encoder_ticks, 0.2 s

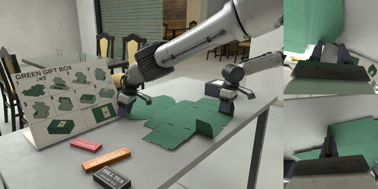R joints 56 28 -91 96 57 -73 49, 449 -77 34, 3 7 -100, -40 92 5, 2. L joints 60 26 -79 42 58 -60 61, 682 341 30, 23 18 -96, -61 79 0, 45. Torso joints 415. Base. Camera -226 707 458, 84 -43 -33, -46 -89 -3
2680,2363,1009,3141,2694,1221,2610,2,2733,2339,1144,2524,2707,1370,2746,45,415,0,0,2048

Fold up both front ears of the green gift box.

2681,2371,999,3142,2696,1184,2632,3,2730,2348,1148,2506,2706,1394,2728,43,415,0,0,2048
